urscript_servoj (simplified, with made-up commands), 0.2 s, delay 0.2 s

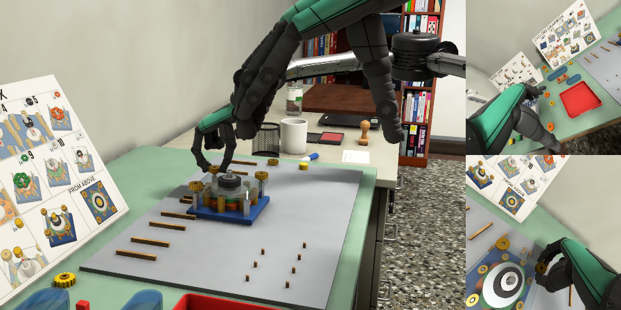R joints 115 56 -101 93 -113 61 -129, 660 -275 79, -1 -1 -100, 99 -11 -1, 19, tips 15 29 124, 24 64 125, 6 64 124, -10 40 66, -21 39 59. L joints 114 82 -51 126 93 -100 43, 423 292 307, 0 0 -100, -100 0 0, 96, tips 15 12 123, 21 -106 124, 4 -106 125, -13 -107 122, -28 -104 102. Torso joints 131. Base. Camera 401 732 408, 21 -94 -28, -98 -22 1
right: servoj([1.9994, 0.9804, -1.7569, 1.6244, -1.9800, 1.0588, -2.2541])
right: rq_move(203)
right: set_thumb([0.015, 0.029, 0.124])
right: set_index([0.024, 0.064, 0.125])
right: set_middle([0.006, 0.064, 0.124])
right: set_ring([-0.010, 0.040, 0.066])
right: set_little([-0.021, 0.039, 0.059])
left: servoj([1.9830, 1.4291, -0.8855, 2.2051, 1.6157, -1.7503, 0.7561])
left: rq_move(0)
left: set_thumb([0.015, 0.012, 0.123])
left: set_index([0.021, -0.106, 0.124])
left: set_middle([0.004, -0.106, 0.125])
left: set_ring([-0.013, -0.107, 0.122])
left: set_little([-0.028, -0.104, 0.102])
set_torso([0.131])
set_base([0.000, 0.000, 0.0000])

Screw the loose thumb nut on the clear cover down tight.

right: servoj([2.0210, 0.7096, -1.8035, 1.4540, -2.0680, 1.5753, -1.3976])
right: rq_move(249)
right: set_thumb([0.020, 0.067, 0.107])
right: set_index([0.020, 0.045, 0.118])
right: set_middle([0.005, 0.046, 0.116])
right: set_ring([-0.010, 0.040, 0.060])
right: set_little([-0.020, 0.040, 0.055])
left: servoj([1.9859, 1.4259, -0.8837, 2.2037, 1.6164, -1.7543, 0.7572])
set_base([0.000, 0.000, 0.0001])
